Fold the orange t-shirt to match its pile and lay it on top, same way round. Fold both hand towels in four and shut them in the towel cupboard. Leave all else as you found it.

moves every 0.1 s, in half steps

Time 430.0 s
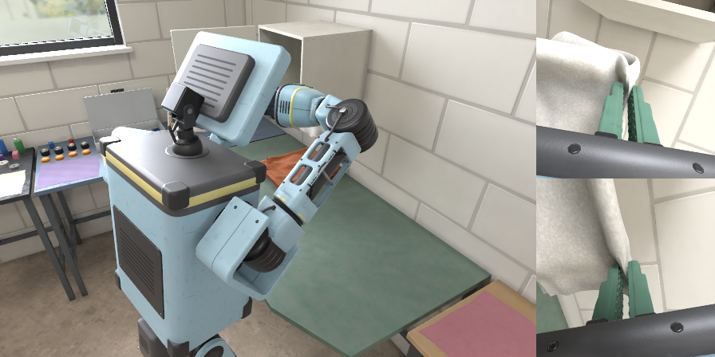C531 R542595528577524559518403515007e546576433 L517595559576524560519403515008e444650546

Le556536445
Le556530442
Le554526438
Le550520440
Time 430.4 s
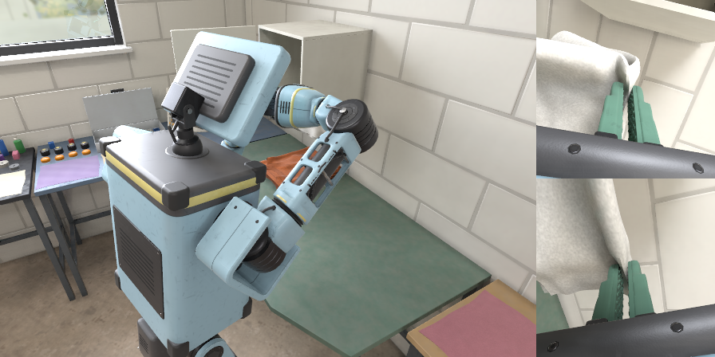C531 R543596528577524559518403515007e546576433 L517595559576524560519403515008e457657533

hold
hold
L499500501
hold
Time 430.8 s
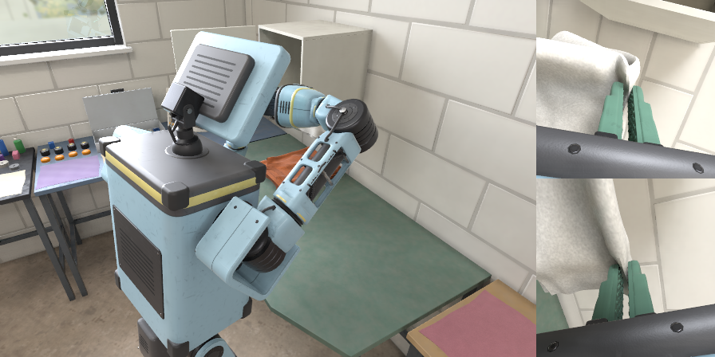C531 R542596528577524560518403515007e546576433 L517595559576524560519403515008e460658529

hold
hold
hold
B500501500
B501503499
